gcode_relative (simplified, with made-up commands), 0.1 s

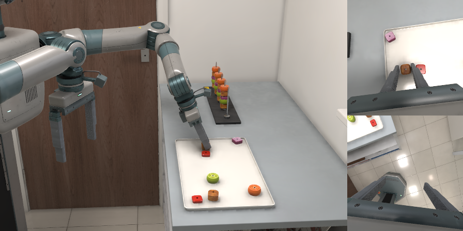R 486 -191 1075, 0 0 -100, 0 -100 0, 128. L 653 374 849, 35 20 -91, 48 -88 0, 40. Base. Camera 1161 -1058 1644, -37 83 -41, 91 41 0

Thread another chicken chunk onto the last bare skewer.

G4 P0
